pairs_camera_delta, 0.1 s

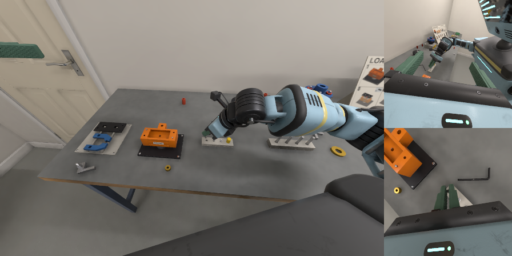R 57 15 501, -43 33 84, 62 -56 55, 7. L -269 -88 180, 99 -5 14, 13 73 -67, 110. Base. Head -14 47. Camera 446, 0 -68 -73

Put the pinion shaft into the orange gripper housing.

R: position x=-28 y=-22 z=-26 rotation rx=-0.3 ry=+4.6 rz=+4.9 grip=-6 | L: position x=+0 y=+0 z=+0 | head pan=+0.1 tilt=-0.1
